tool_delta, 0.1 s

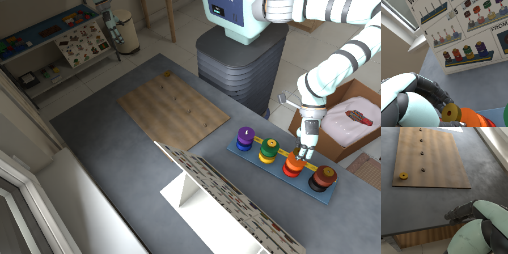R -362 598 1020, 30 89 33, 2 34 -94, 81, tips 13 -10 103, 18 89 104, 3 90 105. L 277 624 365, 0 100 0, 6 0 100, 20, tips 13 -23 104, 20 -56 105, 5 -55 105. Base. Camera 1500, -6 80 60, 100 7 0

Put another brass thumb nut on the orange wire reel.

R500500500t500500500i500500500m500500500 L491499509500499499485t501488497i499508498m500505498 B500500500
